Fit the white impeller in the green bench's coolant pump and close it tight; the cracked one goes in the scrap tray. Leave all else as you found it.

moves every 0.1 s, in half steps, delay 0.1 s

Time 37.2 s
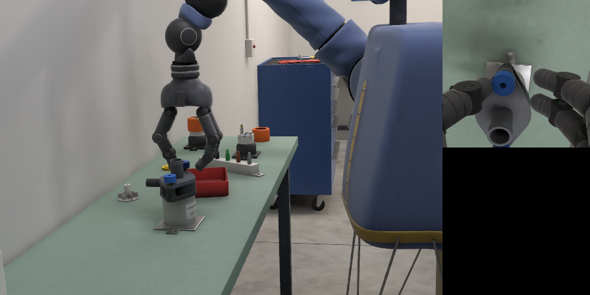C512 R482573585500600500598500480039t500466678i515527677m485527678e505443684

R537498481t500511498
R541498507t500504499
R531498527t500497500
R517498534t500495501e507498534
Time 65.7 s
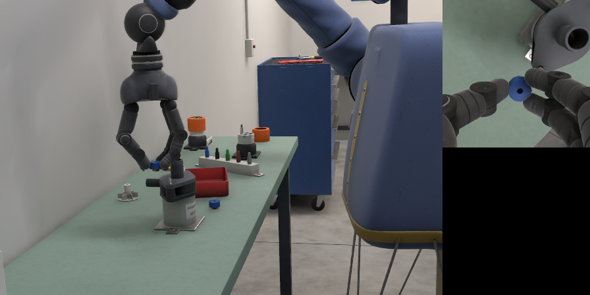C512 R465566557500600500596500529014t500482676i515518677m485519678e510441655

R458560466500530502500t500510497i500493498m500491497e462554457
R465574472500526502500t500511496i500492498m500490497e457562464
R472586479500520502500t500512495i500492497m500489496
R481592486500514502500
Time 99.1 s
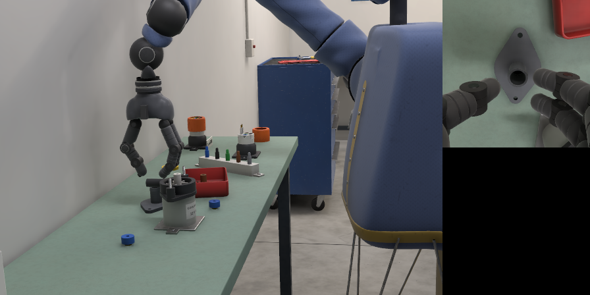C512 R460583613500600500598500480034t500471677i515527678m485528678e505446703

R500546498
R500552498
R502542498
R502524498e487512493
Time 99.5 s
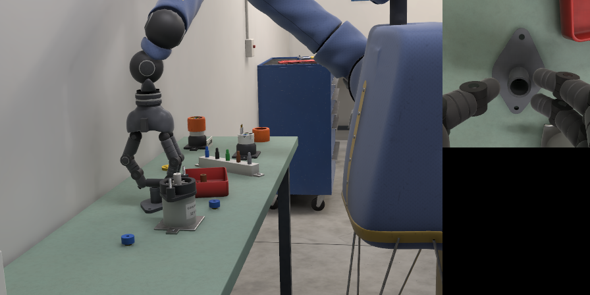C512 R460593613500600500598500480034t500471677i515527678m485528678e499453702

R502508498e495504495
hold
hold
hold
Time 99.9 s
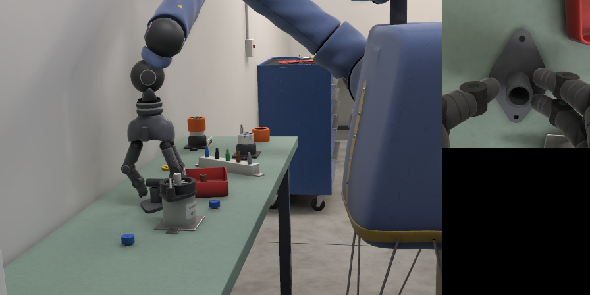C512 R460595613500600500598500480034t500471677i515527678m485528678e498453701

hold
Rt500504500i500496500m500495500
Rt500512500i500488500m500488500
Rt500512500i500488500m500488500
Rt500503499i500497499m500497499
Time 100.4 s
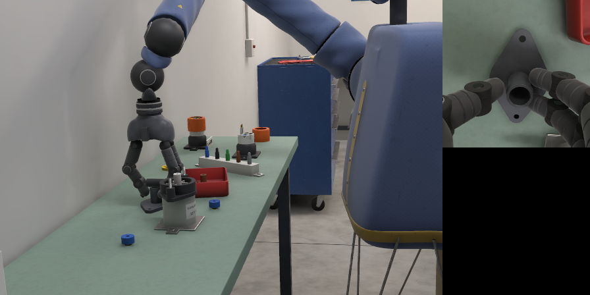C512 R460595613500600500598500480017t500479677i515519679m485520679e498453701

Rt500505497i500497498m500495497
Rt500510495i500493497m500492496
R503496497t500511496
R503486497m500492498
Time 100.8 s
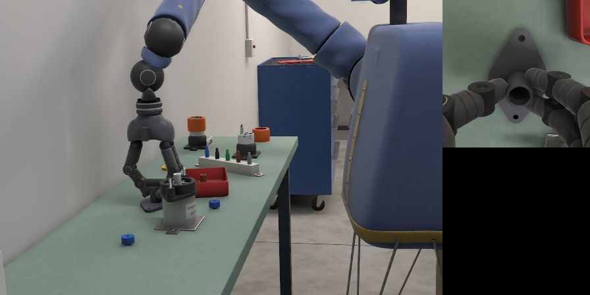C512 R460595613500600500598500480016t500480676i515518677m485519678e498453701

R504470493i500493498
R507444485t500506498i500496498m500494498
R511420478
R515408468t500507498i500495498m500493498e538456484
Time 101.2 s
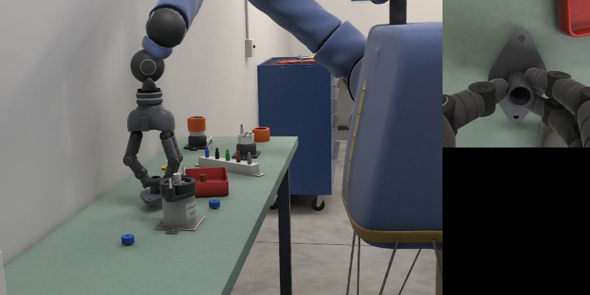C512 R460587611500600500598500480016t500481676i515518678m485519678e501450702

R520406457t500508497i500494498m500492497e540454474
R524416446502502500500t500510497i500493498m500491497
R529428435
R534448421i500493498
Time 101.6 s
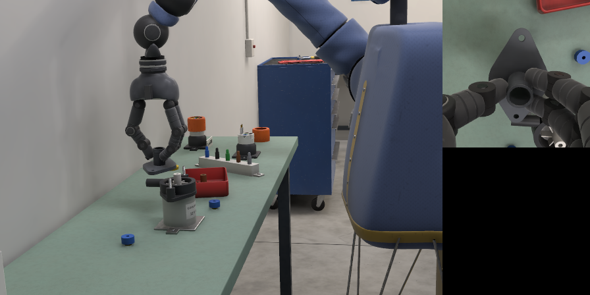C512 R465567600499600500598501480015t500481676i515518677m485519678e510439695

R538462410t500510496e503488439
R541478409e500494434
R537486414e497500438
R529492435498502500500e496504454
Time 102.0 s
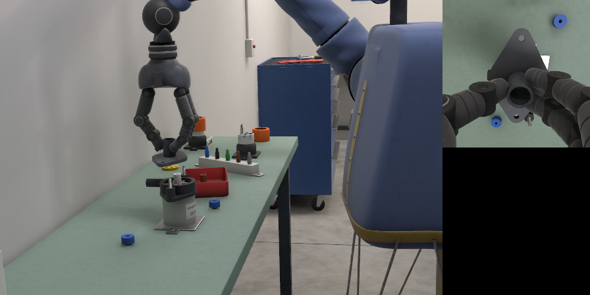C512 R472562584499600501598501479015t500481676i515518678m485519678e512437684

R520494457
R511496480
hold
hold
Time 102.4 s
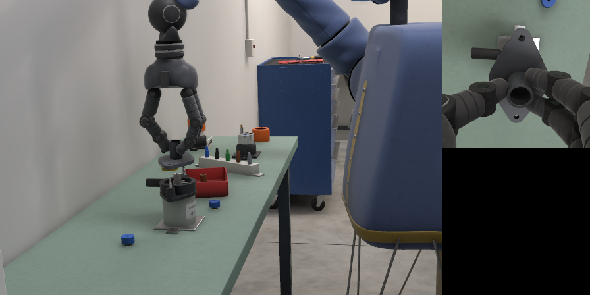C512 R476561576500600500598500479015t500481676i515518678m485519678e512437677

hold
R502506498500500498500
R502514500498500498500
R500520500
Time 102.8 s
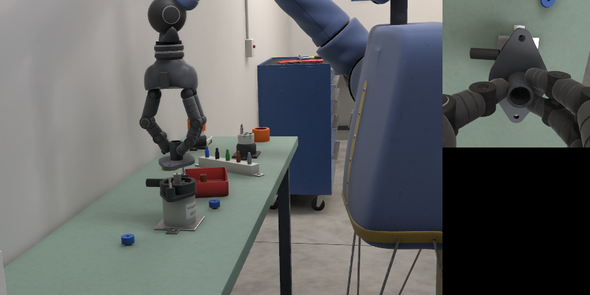C512 R476562576500600500598500479015t500481676i515518678m485519678e511437677

R500520500498500498500
R502520498
R502520498
R502520498
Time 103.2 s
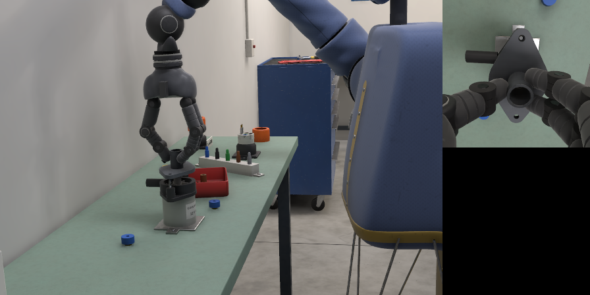C512 R476567576502600499598498479015t500481676i515518678m485519678e508440678

R502522498
R500520498t500508497i500494498m500492497
R500514498t500506498i500495499m500493498
R502506498
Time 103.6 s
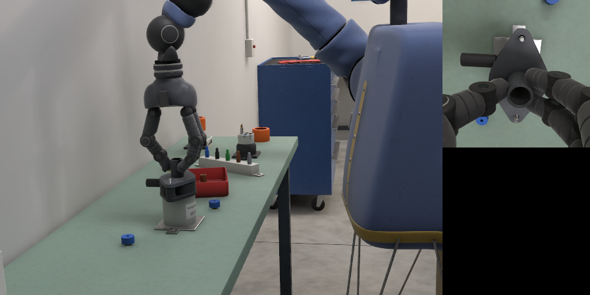C512 R475572576502600499598498479015t500481676i515518678m485519678e505443678

hold
Rt500508497i500494498m500492497
Rt500509496i500493497m500491497
Rt500507497i500494498m500493498
Rt500502500i500498500m500498500
Rt500499500i500501500m500501500
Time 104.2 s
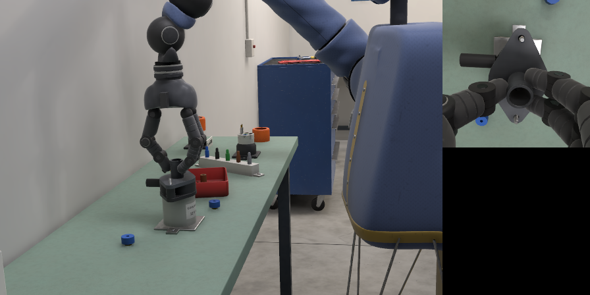C512 R476572577502600499598498479017t500480676i515518678m485520678e505443678

Rt500498500i500503500m500502500
Rt500497500i500504500m500504500
Rt500496500i500505500m500505500
Rt500494500i500506500m500506500
Rm500504500
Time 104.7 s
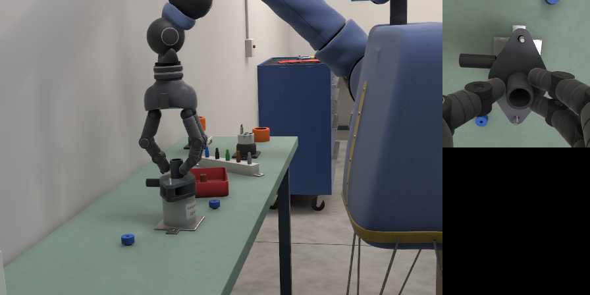C512 R476572577502600499598498479027t500475676i515524678m485525678e505443678

hold
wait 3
R501496496
R501486496
R502476498e513488499
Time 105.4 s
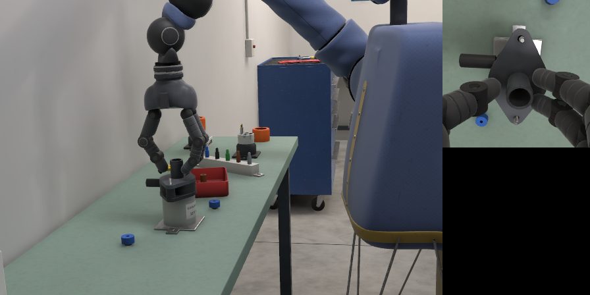C512 R475572576502600499598498479032t500472676i515526678m485527678e505443678

R502462498
R501452496
R493458486500498500500
R481474473502496500500
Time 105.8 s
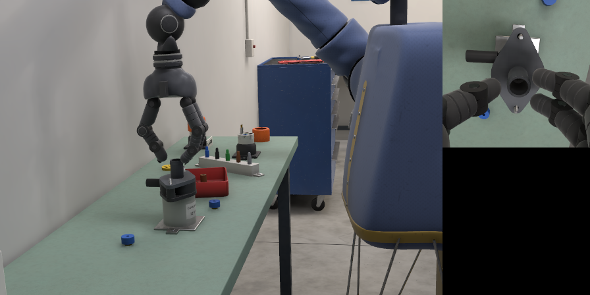C512 R475565576502600499598498479032t500472676i515526678m485527678e508440678

R467496454502490500500
R454514439502488502500
R448534431500486502500e481526420
R448546431500486502500
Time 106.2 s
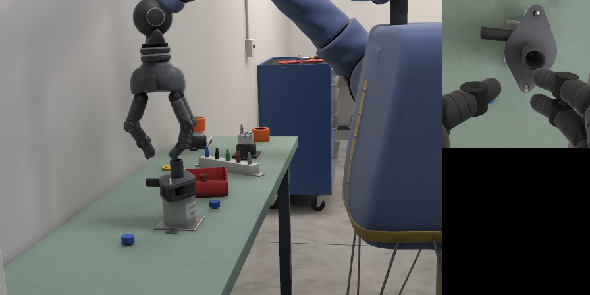C512 R467564566502600500599498486032t500472676i515526678m485527678e507442664

R450556438500486502500
R456566441499486504500
R460570448499488504500
R468566458499490504500
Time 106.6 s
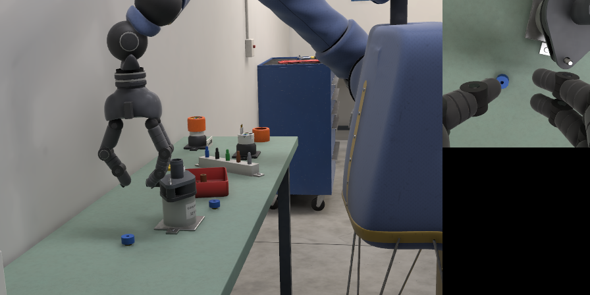C512 R457577553501600500600499496032t500472676i515526678m485527678e502451648

R478550471
R488532481500496502500
R495514493
hold
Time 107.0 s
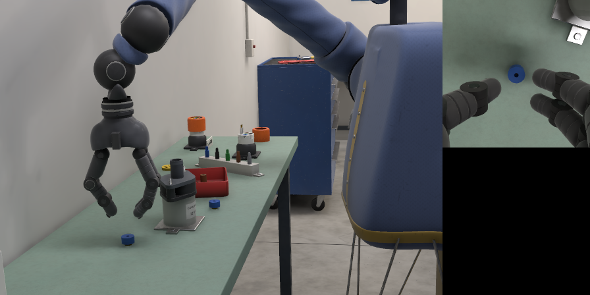C512 R452587547501600501600499501032t500472676i515526678m485527678e499457642

hold
hold
hold
hold
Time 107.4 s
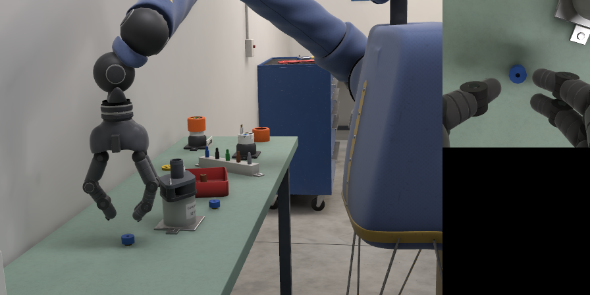C512 R452587547500600500600500501032t500472676i515526678m485527678e499457642

hold
hold
R502496502
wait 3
R502514498
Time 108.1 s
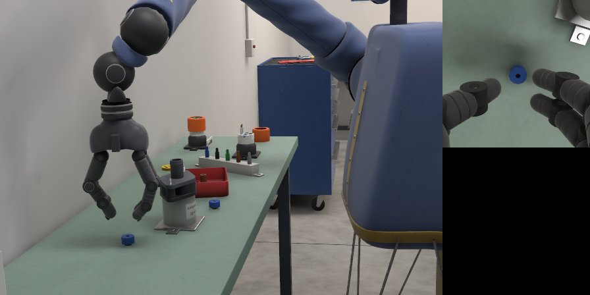C512 R452587548500600500600500501032t500472676i515526678m485527678e499457642

R502530498e489518495
R502546498e483526494
R502552500e481530494
R502542500e482526496
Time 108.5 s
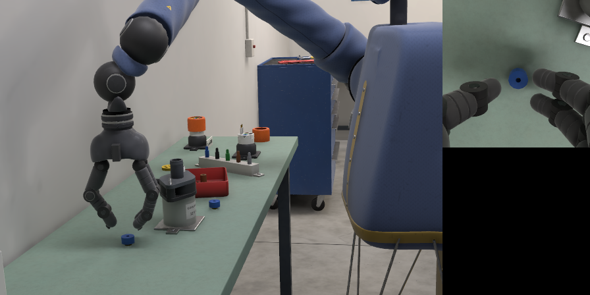C512 R452594548500600500600500501032t500472676i515526678m485527678e496461641

R502524500e488518497
R502508500e494508501
hold
hold
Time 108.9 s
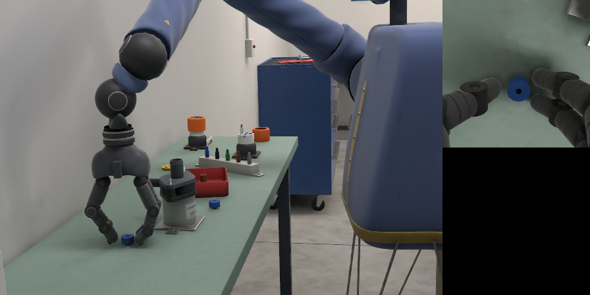C512 R452599548500600500600500501032t500472676i515526678m485527678e495463641

hold
Rt500507500i500493500m500492500
Rt500511500i500489500m500488500
Rt500510500i500489500m500489500
Rt500502499i500498499m500498499
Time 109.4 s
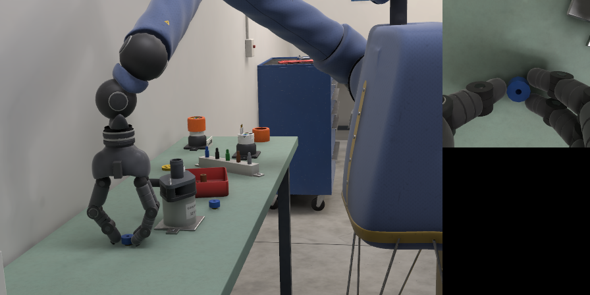C512 R452599548500600500600500501017t500479676i515519678m485520678e495463641

Rt500503498i500499499m500497498
Rt500506497i500498498m500495497
R502492498
R504482499t500507498i500496499m500494498
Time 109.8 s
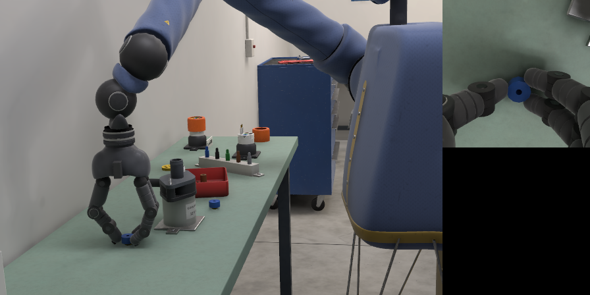C512 R452599548500600500600500501015t500480676i515517677m485519678e495463641

R507462504500498502500
R510440508500494502500
R518420512500488500500m500493498
R525410516500484500500t500504499i500498500m500494499e538444525
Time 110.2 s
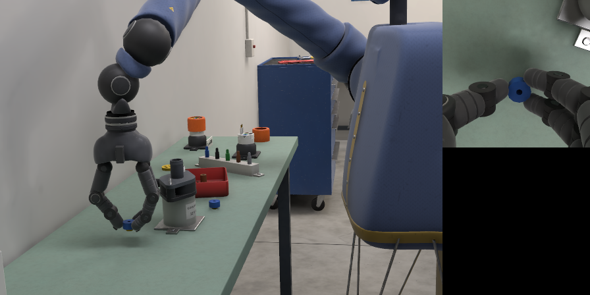C512 R453590549499600500600501504015t500481676i515517677m485519678e498459643

R534412522500480500500e543440530
R539418527500476500500t500506498i500497499m500494498e544442534
R547426531500472498500t500507497i500496498m500493497e543446538
R550434533500468498500t500508497i500495498m500492497e545448538
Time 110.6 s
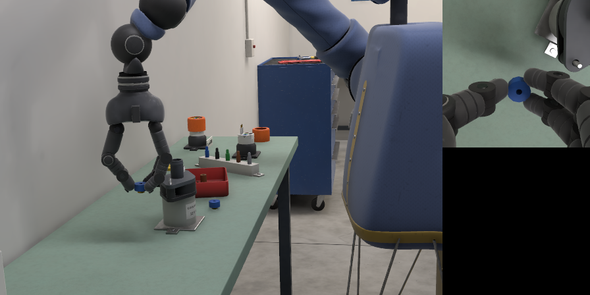C512 R460573554499600499598501519015t500481676i515517677m485519678e507446649

R550442535500468498500
R548450533500470500500
R539460527500476500500
R529472519502482498500t500506498i500497499m500493498
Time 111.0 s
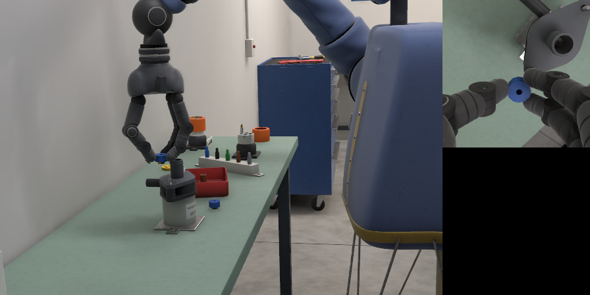C512 R471560562499600499591502542014t500481676i515517677m485519678e518433660

R517482508502490498500m500494498
Rt500505498i500498499
R502498498
hold
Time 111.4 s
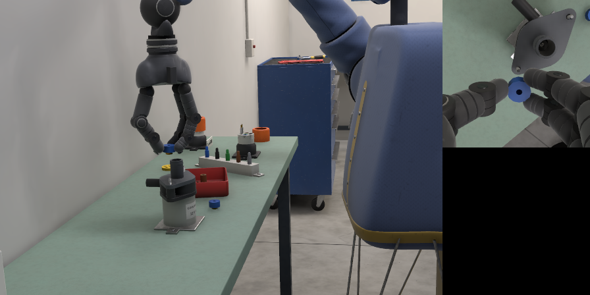C512 R473558563499600500589501546015t500481676i515517677m485519678e520431661

hold
R502510498
R500526498
R500544500
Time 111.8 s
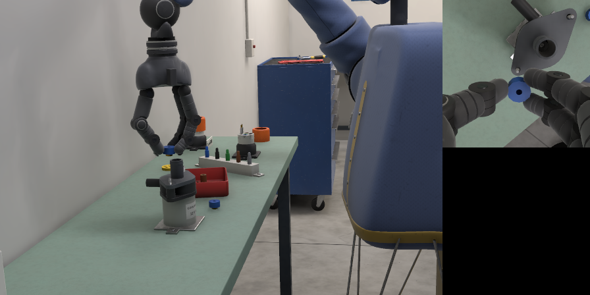C512 R473560563500600500589500546015t500481676i515517677m485519678e520432661

R500552500
R502544500e479518493
R502528498
R502518498
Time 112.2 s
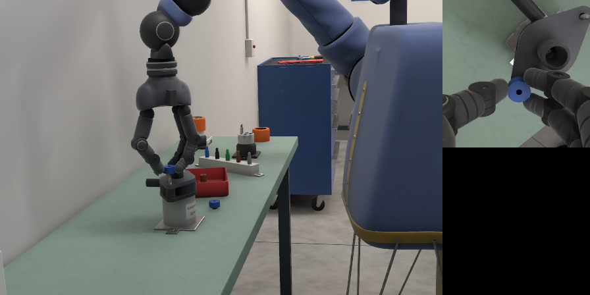C512 R473570563500600500589500546015t500481676i515517677m485519678e515436660

R502516498
R502512500
R500508500500506500500
R502502500500538500500
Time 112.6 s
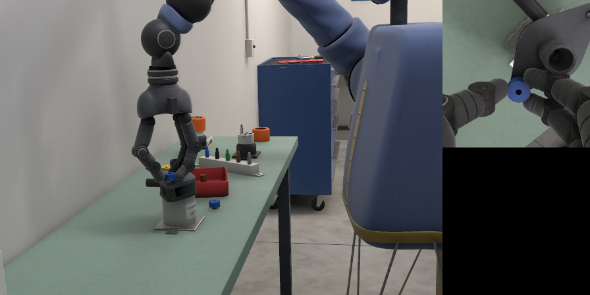C512 R473573563500600500589500546015t500480676i515517677m485519678e513438659

R502502500498574500500t500507498i500497500m500493498e469526518
R502502502498592500500t500508498
R502500502500590500500t500508497i500496499m500492497
R502500500500558498500
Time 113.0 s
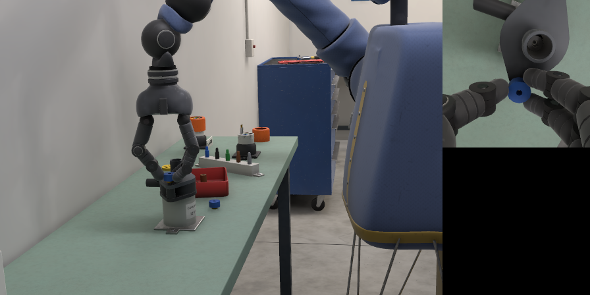C512 R473573564499600499599500489014t500481676i515517677m485519678e506443664

hold
R502500498500504500500
hold
Rt500506498i500497499m500493498
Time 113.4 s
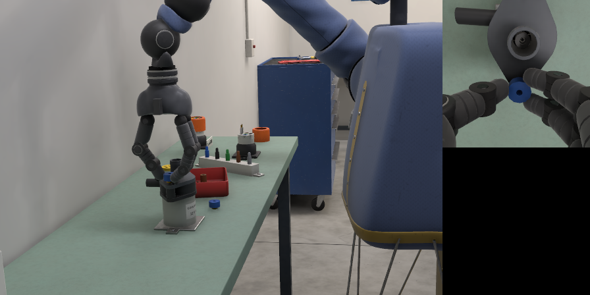C512 R473573564500600499598500479014t500481675i515517677m485519678e505444664

Rt500502500i500499500m500498500
Rt500499500i500501500m500501500
Rt500498500i500502500m500502500
Rt500497500i500504500m500503500
Rt500496500i500505500m500504500
Rt500494500i500508500m500506500
Ri500506501m500504500
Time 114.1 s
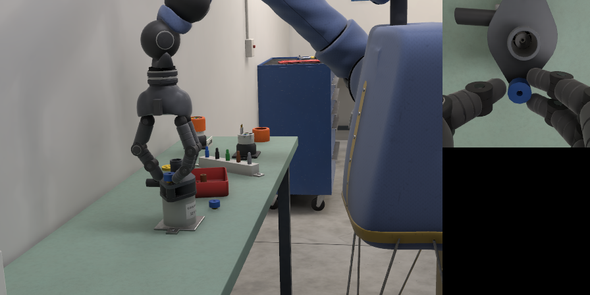C512 R473573564500600499598500479023t500477676i515521677m485523678e505444664

Rt500496501
hold
Ri500501500
hold
R502498498
R511498496
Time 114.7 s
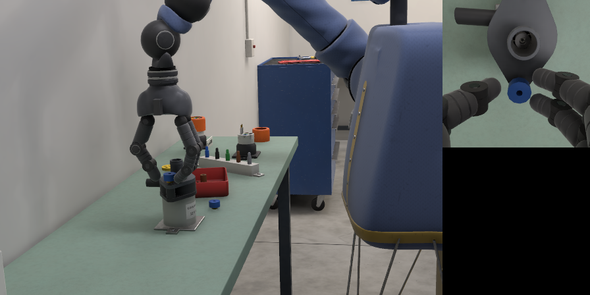C512 R473573564500600499598500479032t500472677i515527678m485527678e505444664

R521498496
R527498506
R529498517e505492513
R535498520t500502499
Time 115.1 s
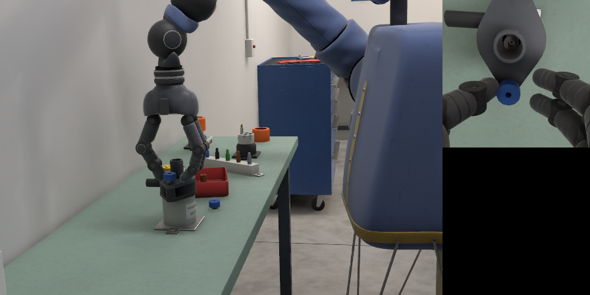C512 R477573565500600499598500479036t500468678i515527678m485527678e506443666

R538498512t500504499
R538498496t500505498
R533498479t500506498
R522500466
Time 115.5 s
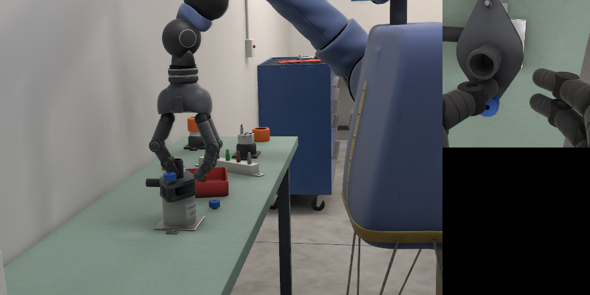C512 R484573566500600499598500478034t500470676i515527678m485527678e507442667

R507500457t500504499
R493500458
R483502464t500496502
R473500476t500494503
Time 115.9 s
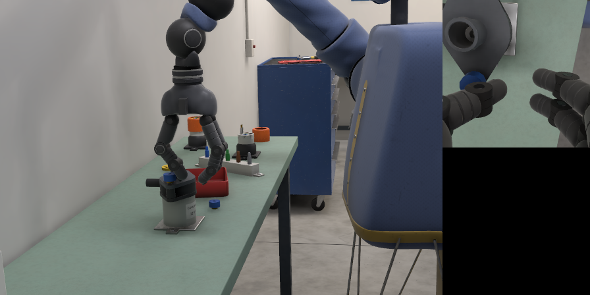C512 R485573559500600500598500479025t500479674i515527678m485527678e507443662

R466500486t500492503e498506481
R466500505t500490503
R473500523t500488503
R486500536t500490502
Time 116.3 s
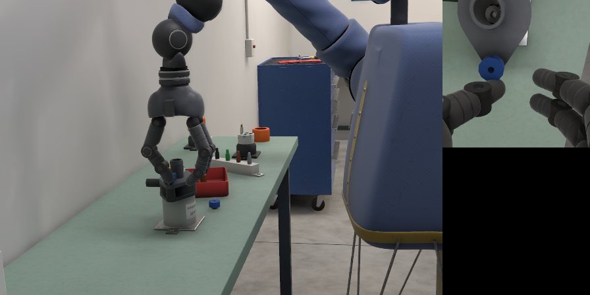C512 R477573557500600499598500480032t500473676i515527678m485527678e506444659

R499502541t500493502
R510500537
R515498532t500503500
R523498524t500505499
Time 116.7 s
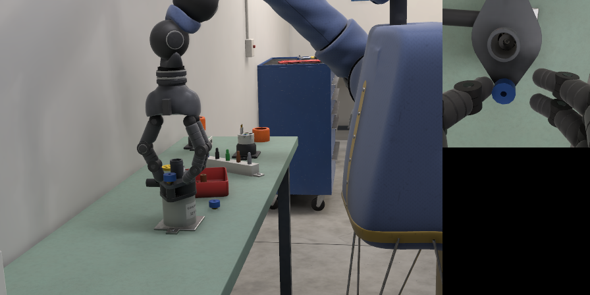C512 R478573565500600499598500479040t500464679i515527678m485527678e506443666

R532500513t500506498
R534498495t500506498
R531498480t500506498e504498480
R522500466t500506499
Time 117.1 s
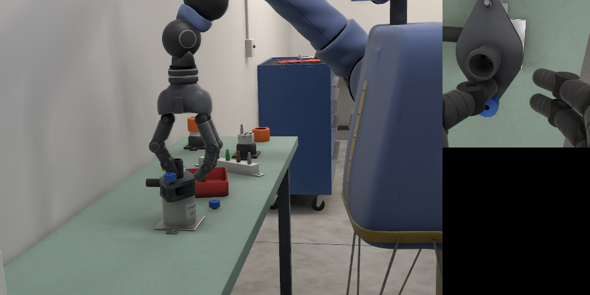C512 R484574566500600500598500478036t500468677i515527678m485527678e507442667

R509498457t500506499
R493498456
R482502461t500497501
R471502473t500494502
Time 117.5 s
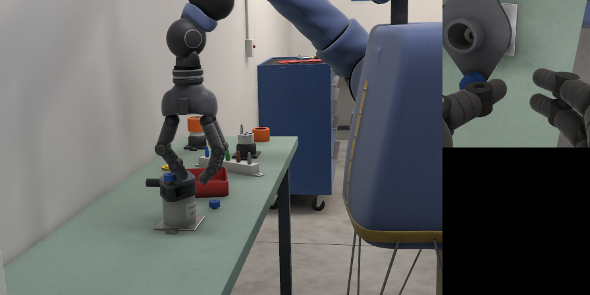C512 R485573559500600500598500479026t500479675i515527678m485527678e507443662

R466502486t500492502
R466500507500500500500t500490502
R470500524t500488503
R484500535t500489503e499496522
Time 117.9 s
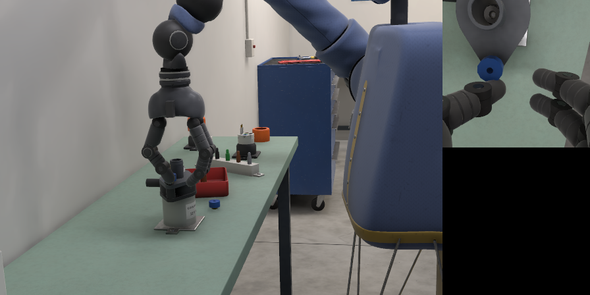C512 R478574557500600499598500480028t500476675i515527678m485527678e506444659

R499500541t500492502
R510498537t500499500
R514498532t500503499
R523498524t500506499
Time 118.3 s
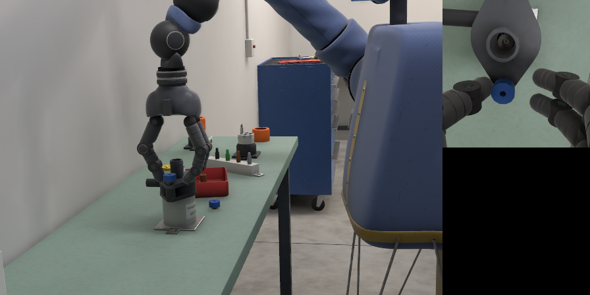C512 R478574564500600499598500479041t500463678i515527678m485527678e506443664

R532498513t500506499
R533498497t500507499
R531498480t500507499
R520500465t500506499
